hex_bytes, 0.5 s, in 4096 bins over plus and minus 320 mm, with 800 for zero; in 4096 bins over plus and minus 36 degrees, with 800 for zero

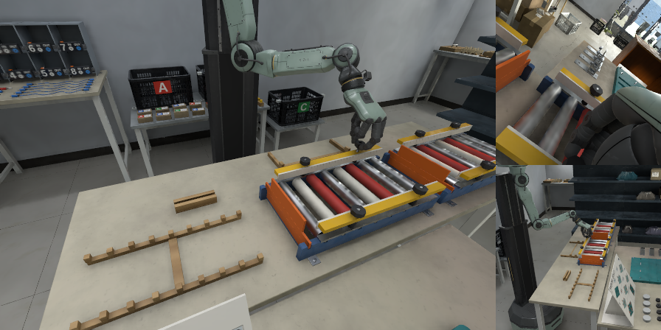R 370 356 621, 2 100 -4, 38 -4 -92, 22, tips 19 35 148, 31 75 150, 8 76 149, -14 52 67. Base. Camera 487, 1 59 81, 100 -2 0

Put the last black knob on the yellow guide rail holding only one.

8017FE83F800800800F00800800800800800800800800800800800800800800800
